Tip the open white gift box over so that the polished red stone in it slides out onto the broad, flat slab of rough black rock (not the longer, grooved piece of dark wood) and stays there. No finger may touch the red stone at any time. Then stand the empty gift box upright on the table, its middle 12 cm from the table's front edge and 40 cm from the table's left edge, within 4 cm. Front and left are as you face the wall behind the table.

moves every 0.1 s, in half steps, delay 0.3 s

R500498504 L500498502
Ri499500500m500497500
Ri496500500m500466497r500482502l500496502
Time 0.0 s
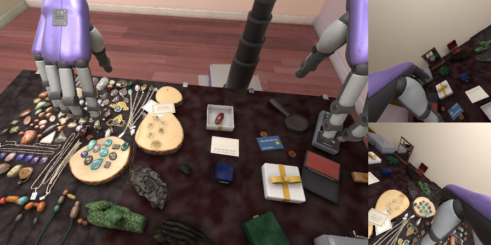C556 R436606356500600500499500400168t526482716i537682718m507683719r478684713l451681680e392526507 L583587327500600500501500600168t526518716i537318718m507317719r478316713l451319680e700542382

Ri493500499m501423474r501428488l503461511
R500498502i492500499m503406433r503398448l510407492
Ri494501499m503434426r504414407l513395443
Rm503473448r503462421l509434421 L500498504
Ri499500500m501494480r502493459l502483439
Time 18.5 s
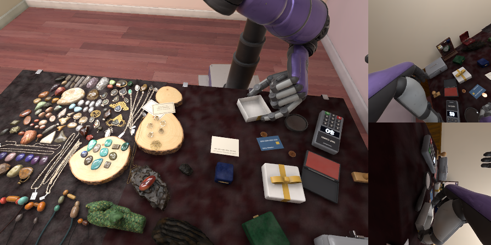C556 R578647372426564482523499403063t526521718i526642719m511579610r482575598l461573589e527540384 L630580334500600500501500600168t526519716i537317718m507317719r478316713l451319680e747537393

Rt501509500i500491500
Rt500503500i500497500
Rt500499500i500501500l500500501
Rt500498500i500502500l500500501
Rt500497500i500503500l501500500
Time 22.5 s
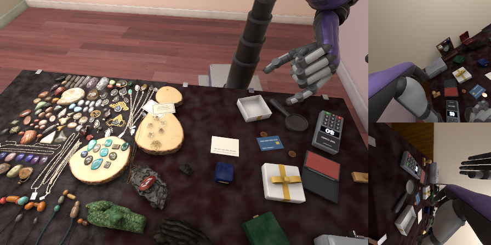C556 R588619374426564482523499403091t526502718i526662719m511577630r483570616l463568604e536513386 L630579334500600500501500600168t526519716i537317718m507317719r478316713l451319680e747536393

hold
hold
hold
hold
hold
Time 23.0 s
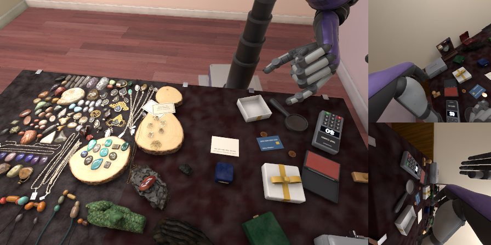C556 R588619375426564482523499403091t526502718i526662719m511577630r483570616l463568604e536513386 L630579334500600500501500600168t526519716i537317718m507317719r478316713l451319680e747536393

done
